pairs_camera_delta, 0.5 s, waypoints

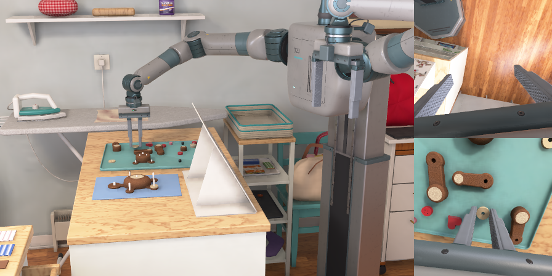R -301 24 2390, 1 96 28, -99 4 -13, 26. L 321 -77 1429, 1 96 29, 48 25 -84, 128. Base. Camera 736, -1 -96 -29

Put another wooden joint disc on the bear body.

R: position x=+5 y=-22 z=-73 grip=-26 | L: position x=+0 y=+0 z=+0 | base forward=+0 left=+0 turn_left=+0.0
